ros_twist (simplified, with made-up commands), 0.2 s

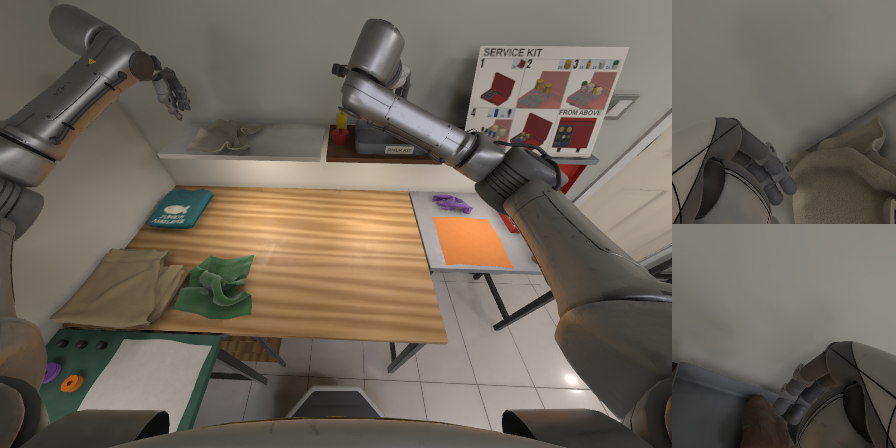R 770 -139 489, 30 -17 -94, 82 -46 34, 39, tips 14 23 134, 25 78 135, 6 79 135, -11 79 131. L 814 449 471, 17 1 -99, -98 -5 -17, 29, tips 15 -28 134, 25 -73 135, 6 -73 135, -11 -74 132. Base. Head 0 48. Camera 136 2 737, 66 0 -75, 0 -100 0

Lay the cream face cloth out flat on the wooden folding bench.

right_twist: {linear: {x: -0.016, y: 0.032, z: 0.000}, angular: {x: 0.00, y: -0.04, z: 0.17}}
right_gripper: {position: 0.030}
right_thumb: {thumb_x: 0.004, thumb_y: 0.047, thumb_z: -0.005}
right_index: {index_x: 0.000, index_y: -0.026, index_z: 0.000}
right_middle: {middle_x: 0.000, middle_y: -0.011, middle_z: 0.000}
right_ring: {ring_x: 0.000, ring_y: -0.010, ring_z: 0.000}
left_twist: {linear: {x: 0.000, y: 0.000, z: 0.000}, angular: {x: 0.00, y: 0.00, z: 0.00}}
left_gripper: {position: 0.029}
left_thumb: {thumb_x: 0.000, thumb_y: 0.000, thumb_z: 0.000}
left_index: {index_x: 0.000, index_y: 0.000, index_z: 0.000}
left_middle: {middle_x: 0.000, middle_y: 0.000, middle_z: 0.000}
left_ring: {ring_x: 0.000, ring_y: 0.000, ring_z: 0.000}
cmd_vel: {linear: {x: 0.000, y: 0.000}, angular: {z: 0.00}}
head: {pan: 0.00, tilt: 0.00}
